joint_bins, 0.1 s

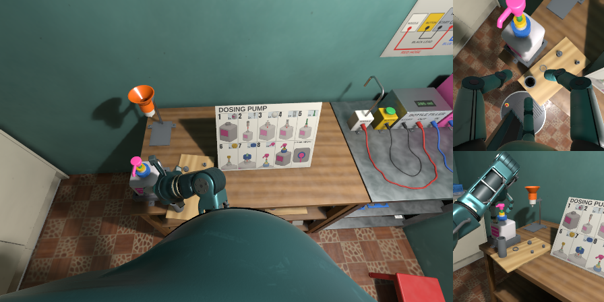R joints -20 -7 130 57 -92 100, 335 238 223, 28 41 -87, 38 -88 -30, 63, tips 0 -40 152, 34 20 153, -35 20 152. Torso joints 757. Base. Head 8 58. Camera 98 10 878, 52 7 -85, 14 -99 0

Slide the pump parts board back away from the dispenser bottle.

128 129 130 128 126 131 110 128 128 128 128 128 128 128 128 128 121 128 128 128 128 128
